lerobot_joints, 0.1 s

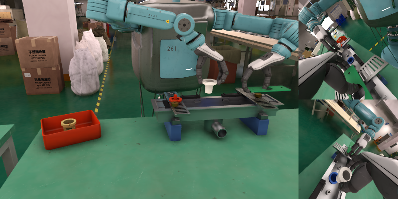R joints 112 32 -106 105 100 -41 -2, 470 -24 195, -1 0 -100, 31 95 0, 46, tips 15 16 124, 22 77 125, 4 77 125. L joints 88 40 -81 83 116 -72 -63, 509 146 160, 0 -2 -100, 18 98 -2, 52, tips 15 -13 124, 21 -79 125, 4 -80 125. Torso joints 289. Base. Camera 1185 -457 438, -90 26 -36, 28 96 -1
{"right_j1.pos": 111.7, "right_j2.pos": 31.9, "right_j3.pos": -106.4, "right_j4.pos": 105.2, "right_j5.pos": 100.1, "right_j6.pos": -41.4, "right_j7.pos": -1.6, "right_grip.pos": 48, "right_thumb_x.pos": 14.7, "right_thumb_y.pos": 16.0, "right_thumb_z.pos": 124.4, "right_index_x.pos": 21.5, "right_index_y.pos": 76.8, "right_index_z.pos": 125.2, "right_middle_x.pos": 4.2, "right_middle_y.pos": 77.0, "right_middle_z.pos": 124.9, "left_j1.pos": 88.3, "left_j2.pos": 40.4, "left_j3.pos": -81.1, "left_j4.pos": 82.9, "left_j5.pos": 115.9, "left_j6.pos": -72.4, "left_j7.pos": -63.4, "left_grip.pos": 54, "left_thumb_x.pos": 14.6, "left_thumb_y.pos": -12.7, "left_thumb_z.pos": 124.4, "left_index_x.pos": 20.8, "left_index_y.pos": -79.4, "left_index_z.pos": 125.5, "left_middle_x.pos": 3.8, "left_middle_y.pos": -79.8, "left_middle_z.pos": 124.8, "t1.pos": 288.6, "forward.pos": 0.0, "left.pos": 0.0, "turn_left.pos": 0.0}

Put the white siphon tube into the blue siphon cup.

{"right_j1.pos": 108.7, "right_j2.pos": 27.2, "right_j3.pos": -107.1, "right_j4.pos": 100.5, "right_j5.pos": 98.0, "right_j6.pos": -39.2, "right_j7.pos": -1.1, "right_grip.pos": 33, "right_thumb_x.pos": 15.3, "right_thumb_y.pos": 29.3, "right_thumb_z.pos": 122.6, "right_index_x.pos": 21.0, "right_index_y.pos": 67.1, "right_index_z.pos": 123.6, "right_middle_x.pos": 4.3, "right_middle_y.pos": 72.3, "right_middle_z.pos": 123.9, "left_j1.pos": 88.0, "left_j2.pos": 40.1, "left_j3.pos": -81.2, "left_j4.pos": 82.5, "left_j5.pos": 115.8, "left_j6.pos": -72.3, "left_j7.pos": -63.6, "left_grip.pos": 38, "left_thumb_x.pos": 15.3, "left_thumb_y.pos": -34.0, "left_thumb_z.pos": 121.4, "left_index_x.pos": 21.2, "left_index_y.pos": -67.4, "left_index_z.pos": 124.3, "left_middle_x.pos": 3.9, "left_middle_y.pos": -71.7, "left_middle_z.pos": 122.9, "t1.pos": 290.3, "forward.pos": 0.0, "left.pos": 0.0, "turn_left.pos": 0.0}
